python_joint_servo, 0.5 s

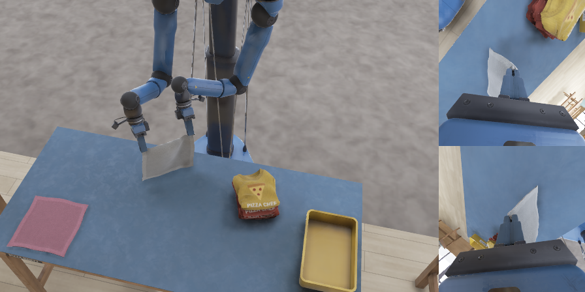R joints 6 13 107 18 -98 -126, 571 -203 261, 37 27 -89, -72 -52 -46, 4. L joints -49 12 107 -30 -113 -19, 431 -29 260, 37 27 -89, 72 52 46, 3. Torso joints 799. Base. Camera 1656 352 1691, -63 -13 -77, -21 98 1
right.servo_j([0.113, 0.221, 1.861, 0.316, -1.712, -2.203])
right.gripper.move(0.004)
left.servo_j([-0.851, 0.208, 1.873, -0.524, -1.981, -0.333])
left.gripper.move(0.003)
torso.move(0.799)
base.move(0.000, 0.000, 0.000)

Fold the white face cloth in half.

right.servo_j([0.158, 0.187, 1.832, 0.380, -1.681, -2.351])
right.gripper.move(0.003)
left.servo_j([-0.921, 0.209, 1.800, -0.555, -1.988, -0.158])
left.gripper.move(0.001)
